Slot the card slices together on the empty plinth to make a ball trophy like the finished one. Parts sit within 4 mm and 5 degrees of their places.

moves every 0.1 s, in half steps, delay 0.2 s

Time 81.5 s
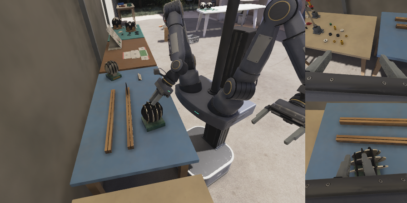C538 R488632412435574482473500596025e526538482 L596620342420547462464513592110e614534407

R443516612500562500500
R443518612500562500506
R445518612500562500500
R447518610500560500504
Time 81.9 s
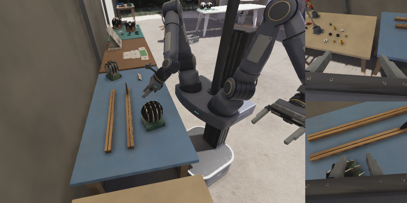C538 R476633434434574509514500599045e524537486 L596620342420547462464513592110e614534407

R449518608500560500500
R449518608500560500503
R449518608500560500500
R451516606500560500500
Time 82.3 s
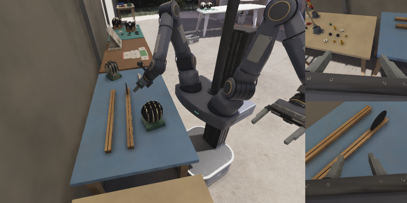C538 R463638460447575540560500580058e518540487 L596620342420547462464513592110e614534407

R451516604500560500500
R453516604500560500500
R456516594500554500500
R462514582500546500500
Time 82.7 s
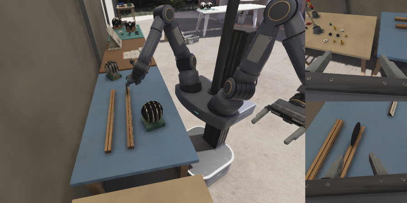C538 R454641479466575557586500551058e512542487 L596620342420547462464513592110e614534407

R474510558500534500500
R484506536500522500500
R494502516
hold
